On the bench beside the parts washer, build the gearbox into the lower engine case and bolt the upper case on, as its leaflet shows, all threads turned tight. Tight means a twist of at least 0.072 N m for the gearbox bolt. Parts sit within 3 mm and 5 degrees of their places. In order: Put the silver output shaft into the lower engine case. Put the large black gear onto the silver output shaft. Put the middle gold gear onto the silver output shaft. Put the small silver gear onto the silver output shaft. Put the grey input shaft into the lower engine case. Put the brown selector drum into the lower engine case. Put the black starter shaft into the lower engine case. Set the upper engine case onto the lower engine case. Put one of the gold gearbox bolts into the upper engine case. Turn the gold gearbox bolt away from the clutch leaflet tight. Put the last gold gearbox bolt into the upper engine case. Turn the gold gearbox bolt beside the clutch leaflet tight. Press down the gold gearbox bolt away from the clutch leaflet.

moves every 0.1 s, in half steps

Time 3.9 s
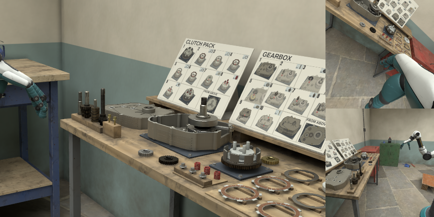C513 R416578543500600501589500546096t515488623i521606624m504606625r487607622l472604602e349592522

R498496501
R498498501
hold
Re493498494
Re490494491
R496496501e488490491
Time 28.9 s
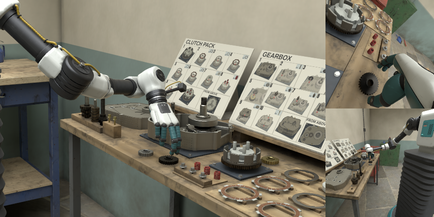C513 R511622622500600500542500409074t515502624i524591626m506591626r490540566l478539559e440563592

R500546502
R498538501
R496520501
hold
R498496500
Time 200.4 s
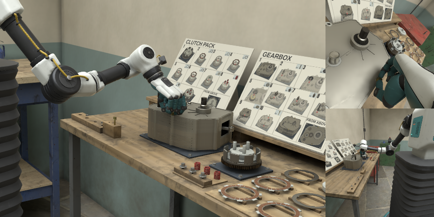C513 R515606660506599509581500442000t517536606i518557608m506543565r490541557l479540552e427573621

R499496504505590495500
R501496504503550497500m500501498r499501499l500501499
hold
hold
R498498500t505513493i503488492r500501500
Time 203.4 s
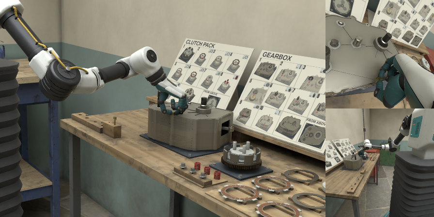C513 R515606660500600504600500506000t516536606i519557609m506543569r490541561l479539555e430566603

R496496501502542500500t503514492i502485490m500500497r500500497l500500498
R496496501502542500500t504515491i503484489m500500497l500500498
R496496501502534499500i503483489m500500497r500501497
R498496501502518499500t505516491m500500497l500501498
R497496503500506500500m500501498
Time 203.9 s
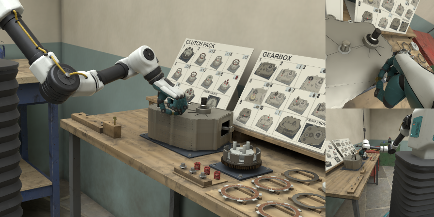C513 R515606659501600506598500480000t516536606i519557609m506543564r490541557l479540552e428571610

Rm500501498r499501499l500501499
R497498503
Rt504512493i502487492m500501499r500501499
Rt501504498i500495498m500500501r501500500
R497498503500492500500t500499500i500501500
R499498504496460501500t500496500i500503500
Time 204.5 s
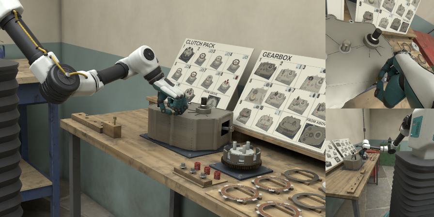C513 R515606660501600505599500484001t515535606i519558609m506544564r491542557l479541551e428571610

R499498504492424500500t500495502i500504500
R500496502490404499500t500497501
R500496500492406498500t500500499
R500496500496440499500t500501499i500501500
Ri500501500
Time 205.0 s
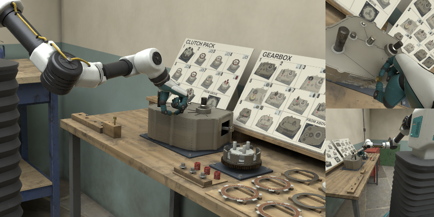C513 R515606660500600499588500547006t515532606i519561608m506544564r491542557l479541551e432560596

Ri500502500m500499501r500499501l500499501
hold
Ri500501500
Rt501500500m500500504r499500503l500500502
Rt502500500i500499499m500500506r499500504l500501504
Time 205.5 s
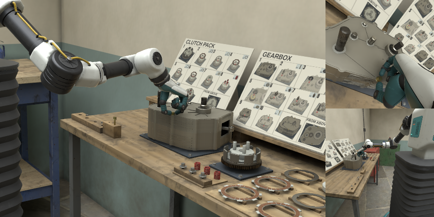C513 R515606660500600499588500547006t515532606i518563608m506543566r491541558l478540553e433559595

R500498502m500500506l501499505
R500498502m500500504r500500502
Rm500500503r500500502l501499503
Ri499500500r500500502l500500502
Rr500500502
Rm500500501r500500502l500500501
Rt500504500i500495500r500499502
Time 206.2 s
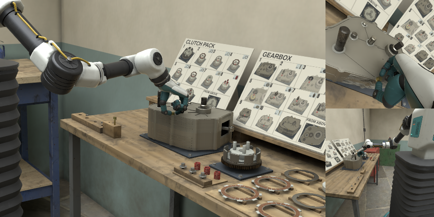C513 R516606660500600499588500547005t517533606i518562608m506543574r490541565l479539559e433560596

R498494501500506500500
R496494501500510500500i500495500
R496494501502510500500t500498500i500495500
R494496499502512500500t501501498i501496498
R490498498502516500500t501508495i502491494m500500498r500501498l500501498
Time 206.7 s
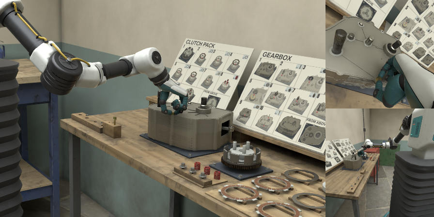C513 R515605660500600500591500540001t517534606i518558609m506543574r490540566l479539559e432560596

R486498497502522500500t502514492i503485490m500500497r500500497l501500497
R486498498502528500500t502513493i503485490m500500497r500500497l501500497
R487498501502534500500t502513493i503482489m500500497r500500497l501500498
R487498503502536500500m500500497r500500497l500500498
R489498503504536501500m500500497r500500497l500500498
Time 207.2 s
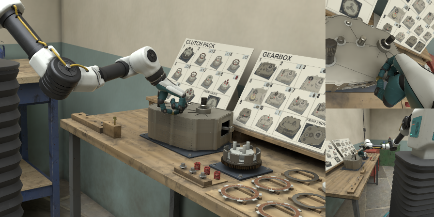C513 R515605660500600502599499517000t516538605i519559609m507543569r490540561l479539555e430565600

R489500501504534501500m500500497r500500497l500500498
R489500501502528500500m500500497r500501497l500501498
hold
Rm500501497r500501498l500501498
hold
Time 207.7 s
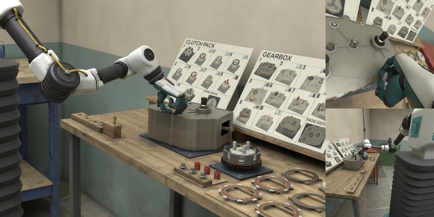C513 R515605660501600504600499498000t515539605i519559609m507543565r490541558l479540553e428568605

hold
R489500501502514500500t505512493m500501499r499501499l500501499
R487500503504528501500
R486502505504536501500
R488502505504534501500
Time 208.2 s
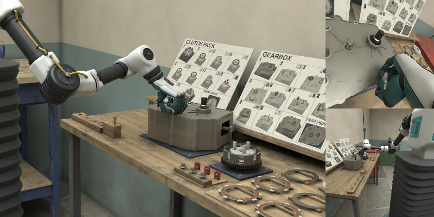C513 R514605660501600505599500483000t515539605i519559609m507545563r490542556l478542551e428571609

R489502503502522500500
R489502503
hold
hold
R489502503502516500500t506512493i503481487r500501500
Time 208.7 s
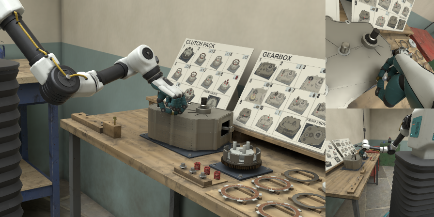C513 R514605660502600506597500474000t515539605i519559609m507545563r490542556l478542551e427572613

R488502505504532501500
R487502509504538499500
R487502511502538499500
R486502513502540499500
R486502513504540499500
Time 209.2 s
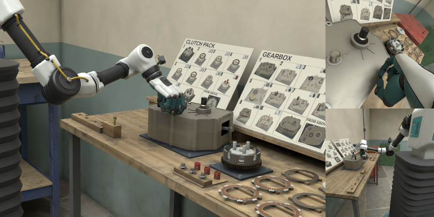C513 R514605661506600507584499446000t517540604i519560610m507545563r490543556l478542551e426574623

R486502515504538499500t505510495i503481487
R488502515502536499500
R488504515502534499500t502510493
R488504513502530499500
R488504513504528501500
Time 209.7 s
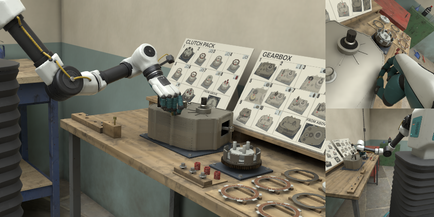C513 R514605662511599507564499423000t517541604i517562610m507545563r490543556l478542551e427574633

R488504513502524500500
R488504513502516500500
hold
hold
R488504513502512500500
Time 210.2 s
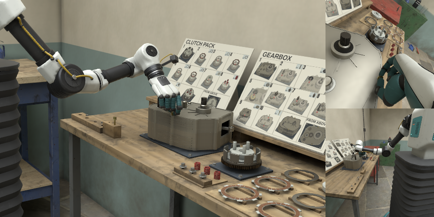C513 R514605662512599507554499416000t517541603i517563610m507545563r490543556l478542551e427573637

R490504514502524500500
R490504514504530499500
R492504514504530499500
R492504514502530499500
R492504514502528499500
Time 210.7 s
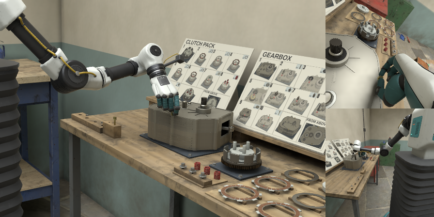C513 R515605662516599505533499406000t516541603i517562610m507545563r490543556l478542551e429570644

R492504514502518500500
hold
hold
R494500500t503508496i504483491
R496498491t501503499i501494498
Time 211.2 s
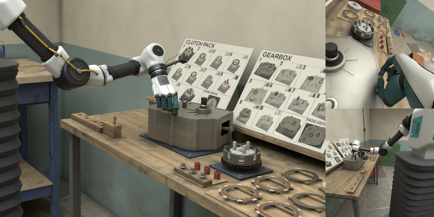C513 R514605662516599504525500403000t517540603i522562610m507545563r490543556l478542551e430569645

R501498490t499499500i496501500
R500498492500498500500t499497500i493507501
R498486493500484500500t500495500i497507500
R498472493500470500500t500493501i498505499m500499505r500500503l500498504
R497462497500462500500t501492502i499501498m500499506r500499504l500499503
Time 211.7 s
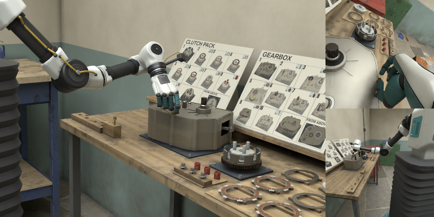C513 R515603660515599506535500407006t516535604i517567610m507544564r490543557l478541552e430571640

R493462502500460502500t501495502i500498498m500500506r500498507l501498506
R486466505500460502500t501497502m500500506l501499504
R477474509499458504500m500500505r500501503l500500503
R472484511498458501500r500500502l500500502
R467492514498458501500
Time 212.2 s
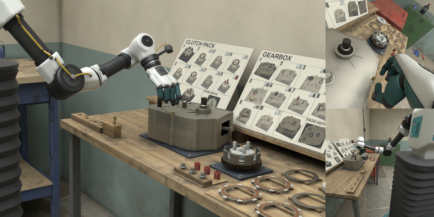C513 R511596662511599509566500425010t517529606i517566608m507544573r490541564l478539558e428573629

R465498516498460501500m500500501
R465500516498460501500r500499501l501500501
R467502516498460501500
R467502516500460502500r500500501
R464502518500460502500
